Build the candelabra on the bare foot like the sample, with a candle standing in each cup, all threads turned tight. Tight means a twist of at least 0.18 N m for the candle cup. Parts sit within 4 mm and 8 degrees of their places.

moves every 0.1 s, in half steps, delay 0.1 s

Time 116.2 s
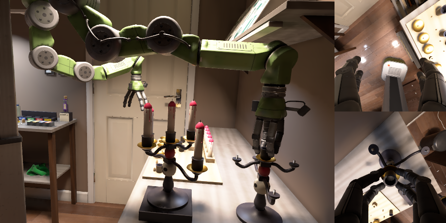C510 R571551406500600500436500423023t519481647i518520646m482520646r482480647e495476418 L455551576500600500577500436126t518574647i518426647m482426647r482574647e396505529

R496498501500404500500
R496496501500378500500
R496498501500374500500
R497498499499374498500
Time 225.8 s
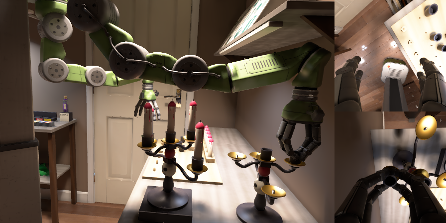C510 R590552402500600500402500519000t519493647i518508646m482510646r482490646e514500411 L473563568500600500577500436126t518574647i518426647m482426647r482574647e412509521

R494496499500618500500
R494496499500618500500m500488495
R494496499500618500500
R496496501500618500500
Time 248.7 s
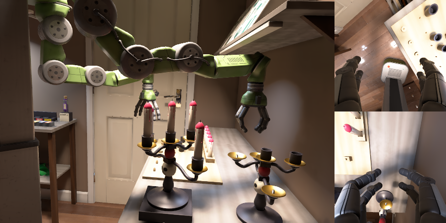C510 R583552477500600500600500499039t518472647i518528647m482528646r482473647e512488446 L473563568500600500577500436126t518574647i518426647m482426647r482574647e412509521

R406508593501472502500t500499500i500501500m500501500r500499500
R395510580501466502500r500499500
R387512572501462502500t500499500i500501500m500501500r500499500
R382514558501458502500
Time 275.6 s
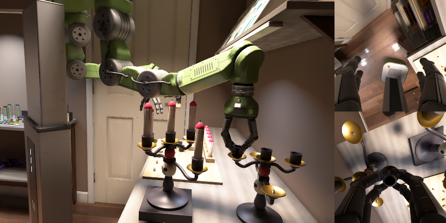C510 R551552410500600500413500549004t519488647i518508647m482512647r482488647e487510448 L475563619500600500577500436126t518574647i518426647m482426647r482574647e415504571

R497498499500628500500t500511496i500487493m500484493r500515493
R497498499500628500500r500514494
R497496499500628500500m500486494
R497496499502626499500
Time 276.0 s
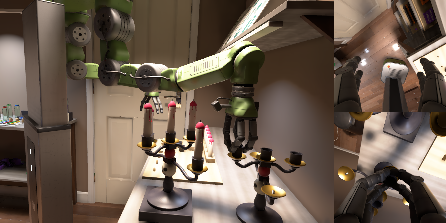C510 R552552410500600500484500599000t519494645i518507646m482510646r482490646e486505448 L476563619500600500577500436126t518574647i518426647m482426647r482574647e415504571

R497496499502626499500
R496496498500626500500
R496496498500628500500e498484501
R496496498500628500500
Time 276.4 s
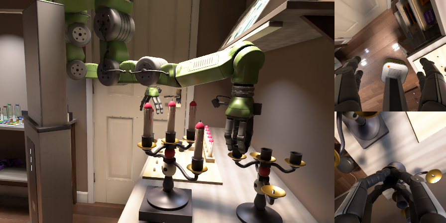C510 R552552410500600500567500575000t519494645i518507646m482510646r482491646e486500449 L475563619500600500577500436126t518574647i518426647m482426647r482574647e415504571

R497496499502628499500
R496496498502626499500e500490500
R494496499500626500500e500502500
R494496499500628500500
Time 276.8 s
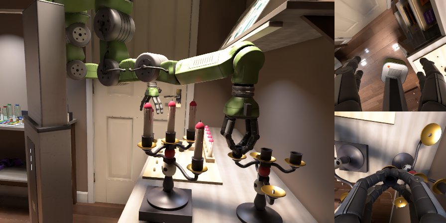C510 R552552410501600500600499495000t519494645i518507646m482509646r482491646e485497449 L476563619500600500577500436126t518574647i518426647m482426647r482574647e414504571

R497496499500628500500e502500499 Le501498502
R494496499502628499500e502502499
R494496499502628499500e502502499
R496496501502628499500e502500499
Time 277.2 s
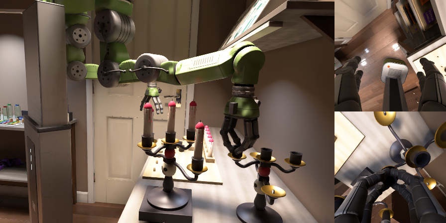C510 R552552410500600500558500418000t520495645i518506646m482509646r482491646e485498449 L476563619500600500577500436126t518574647i518426647m482426647r482574647e414504571

R496496501500628500500e501498502
R496496501500626500500e501500502
R496496501500626500500t499505498e500498500
R496496501502628499500t499500499i500495497m500493497r500507497e500500500
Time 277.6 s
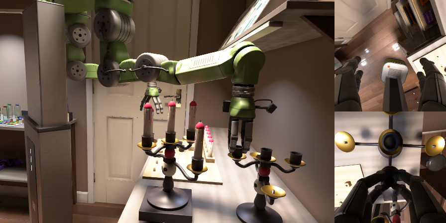C510 R552552410500600500483500401000t520495645i518506646m482509646r482491646e485497449 L476562619500600500577500436126t518574647i518426647m482426647r482574647e415504571

R496496501501620497500t499492501i500505500m500503499r500497499
R496496501499578498500t499487501i500512501m500509500r500491500
R498496501500532500500t499487501i500513501m500510500r500491500
Rt499489501i500512501m500509501r500491501
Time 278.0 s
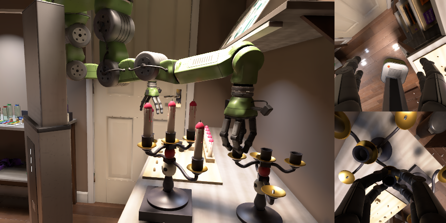C510 R551552410501600500418500442011t519486646i518512646m482513646r482486646e485496449 L475563619500600500577500436126t518574647i518426647m482426647r482574647e415504571

Rt499496501i500506501m500504501r500495501
Rt500500501i500501500r500499500
Rt500502500r500501500
R496498501
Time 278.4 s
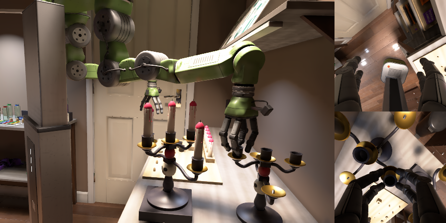C510 R552552410500600500418500443024t518480647i518520647m482519647r482480647e485496449 L476563619500600500577500436126t518574647i518426647m482426647r482574647e415504571

hold
R496498501500492500500
R497498499500450500500
R497498499500404500500
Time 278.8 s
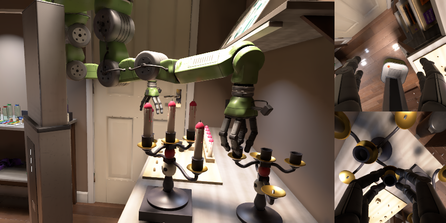C510 R551552410500600500421500439022t518481647i518519646m482519647r482481646e485496449 L475563619500600500577500436126t518574647i518426647m482426647r482574647e415504571

R497498499499378498500
R498498501499374498500
R497498502500374500500
R496498501498374501500
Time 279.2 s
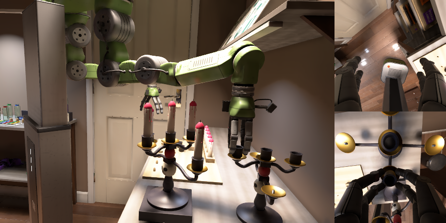C510 R552552410501600500493500400022t518481647i518519646m482519647r482481646e485499449 L475563619500600500577500436126t518574647i518426647m482426647r482574647e415504571

R497498499498372501500
R497498499500372500500
R498498501500372500500
R497498499500374500500
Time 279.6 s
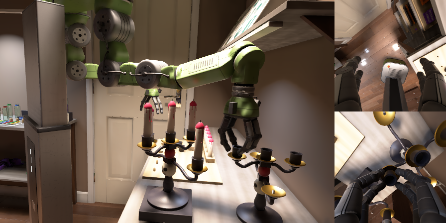C510 R552552410500600500565500424022t518481647i518519646m482519647r482481646e486503449 L475563619500600500577500436126t518574647i518426647m482426647r482574647e415504571

R498498501500374500500
R497498499500372500500
R496498501500372500500
R496498501498372501500
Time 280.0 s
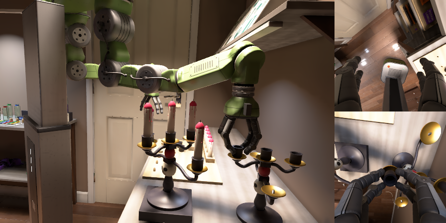C510 R552552410500600500599500515022t518481647i518519646m482519647r482481646e487506448 L475563619500600500577500436126t518574647i518426647m482426647r482574647e415504571

R497498499498374501500
R498498501500374500500
R497498499500374500500
R497498499500372500500e502508499
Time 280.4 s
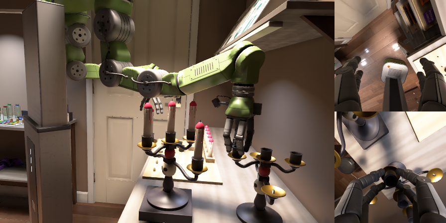C510 R552552410500600500550500586022t518481647i518519646m482519647r482481646e488510448 L475563619500600500577500436126t518574647i518426647m482426647r482574647e415504571

R497498499500372500500e500500500
R497498502500374500500e502498499
R497498502500374500500e501500502
R498498501500372500500e500500500
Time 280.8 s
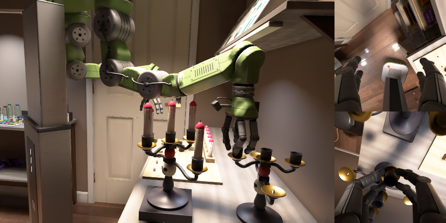C510 R552552410500600500464500593022t518481647i518519646m482519647r482481646e488511447 L475563619500600500577500436126t518574647i518426647m482426647r482574647e415504571

R497498499499372498500
R496498501499372498500t500503500i500498500m500497500r500503500e500502500 Le501502502
R496498501498374501500t500505500i500495500m500495500r500505500
R496498501498382501500t500505500m500495500
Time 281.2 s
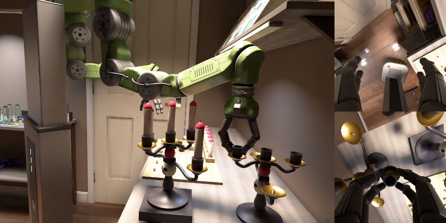C510 R552552410500600500405500530020t518482647i518519646m482518647r482482647e488512447 L476562619500600500577500436126t518574647i518426647m482426647r482574647e415504571

R497500499500422500500t500505500i500495500m500494500r500505500
Rt500505500i500495500m500494500r500505500
Rt500505500i500495500m500494500r500505500
R496496501500508500500t500505500i500495500m500494500r500500499
